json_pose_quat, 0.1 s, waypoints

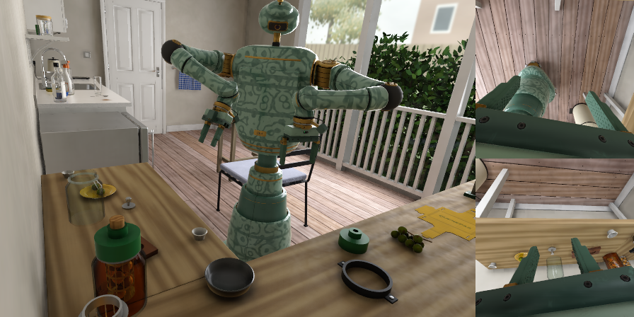R 438 -105 993, 48 -13 -87, 26 97 0, 55. L 412 241 982, 0 0 -100, 72 -70 0, 110. Base. Camera 1399 445 1304, -87 -38 -32, -42 90 7
{"right": {"position": [0.438, -0.105, 0.993], "rotation": [0.254, 0.125, 0.959, -0.035], "gripper": 0.055}, "left": {"position": [0.412, 0.241, 0.982], "rotation": [0.000, 0.921, 0.389, 0.000], "gripper": 0.110}, "base": [0.000, 0.000, 0.000]}

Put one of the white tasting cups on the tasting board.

{"right": {"position": [0.437, -0.105, 0.993]}, "left": {"rotation": [0.001, 0.921, 0.391, 0.000]}, "base": [0.016, 0.006, -0.004]}
